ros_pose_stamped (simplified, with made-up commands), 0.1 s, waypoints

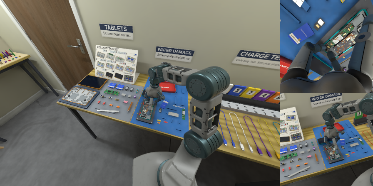R 509 53 36, 0 0 -100, 31 95 0, 13, tips 0 -16 157, 124 0 139, 0 16 157, -124 0 138. Base. Camera 21 161 633, 70 -2 -72, -3 -100 0
pose: {position: {x: 0.5088, y: 0.0534, z: 0.0364}, orientation: {x: -0.159, y: -0.987, z: 0.002, w: 0.002}}
gripper: {position: 0.0134}
thumb: {thumb_x: 0.0000, thumb_y: -0.0162, thumb_z: 0.1572}
index: {index_x: 0.1236, index_y: 0.0000, index_z: 0.1385}
middle: {middle_x: 0.0000, middle_y: 0.0162, middle_z: 0.1572}
ring: {ring_x: -0.1237, ring_y: 0.0000, ring_z: 0.1384}
base: {forward: 0.0000, left: 0.0000, turn_left: 0.000}

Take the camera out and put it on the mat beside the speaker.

pose: {position: {x: 0.5090, y: 0.0531, z: 0.0362}, orientation: {x: -0.159, y: -0.987, z: 0.002, w: 0.000}}
gripper: {position: 0.0062}
thumb: {thumb_x: 0.0000, thumb_y: -0.0122, thumb_z: 0.1572}
index: {index_x: 0.1241, index_y: 0.0000, index_z: 0.1385}
middle: {middle_x: 0.0000, middle_y: 0.0122, middle_z: 0.1572}
ring: {ring_x: -0.1235, ring_y: 0.0000, ring_z: 0.1383}
base: {forward: 0.0008, left: 0.0000, turn_left: 0.000}
